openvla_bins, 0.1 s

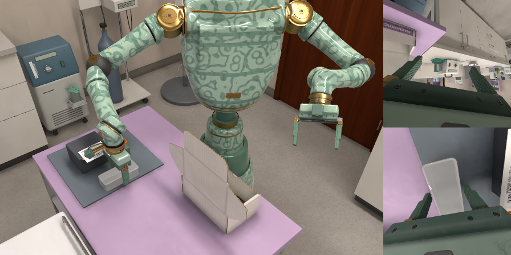R -251 163 1215, 0 78 62, -63 -48 61, 75. L 380 49 1069, -18 96 -21, 90 7 -44, 110. Base. Camera 911, -1 -78 -62

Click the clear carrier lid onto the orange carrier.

128 128 128 128 128 128 102 128 128 128 128 128 128 255 128 128 128
